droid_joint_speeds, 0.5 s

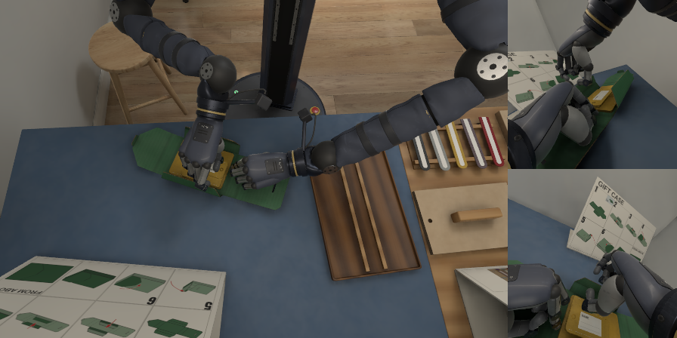R joints 32 21 -60 106 -12 -75 71, 560 -35 868, 35 9 -93, 94 -9 34, 18, tips 17 24 106, 17 71 107, 7 43 74, -10 40 66, -22 39 59. L joints 66 34 -117 84 52 25 36, 498 1 809, 1 -65 -76, -54 64 -55, 0, tips 21 -44 80, 17 -51 125, 6 -43 74, -10 -40 66, -22 -39 60. Torso joints 720. Base. Camera 751 107 1501, -35 -9 -93, -26 96 1

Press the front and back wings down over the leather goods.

[-0.06, 0.59, 0.39, 0.41, 1.11, 0.00, -0.21, 0.81, 0.000, 0.000, 0.000, 0.000, 0.000, 0.000, 0.000, 0.000, 0.000, 0.000, 0.000, 0.000, 0.000, 0.000, 0.000, 0.00, 0.00, 0.00, 0.00, 0.00, 0.00, 0.00, 1.00, 0.000, 0.000, 0.000, 0.000, 0.000, 0.000, 0.000, 0.000, 0.000, 0.000, 0.000, 0.000, 0.000, 0.000, 0.000, 0.001, 0.000, 0.000, 0.000]
